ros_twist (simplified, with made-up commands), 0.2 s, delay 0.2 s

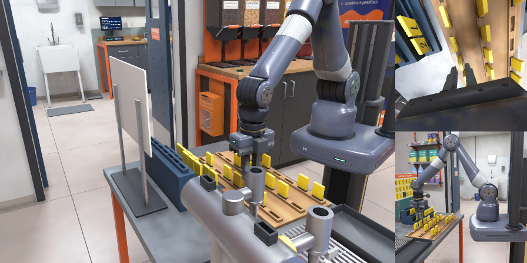R 510 -16 883, -1 0 -100, -96 26 0, 20. Base. Camera 1112 414 1281, -65 -68 -35, -72 69 -1

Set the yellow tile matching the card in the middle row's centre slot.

twist: {linear: {x: -0.004, y: -0.008, z: -0.064}, angular: {x: 0.00, y: 0.00, z: 0.00}}
gripper: {position: 0.020}
cmd_vel: {linear: {x: 0.000, y: 0.000}, angular: {z: 0.00}}
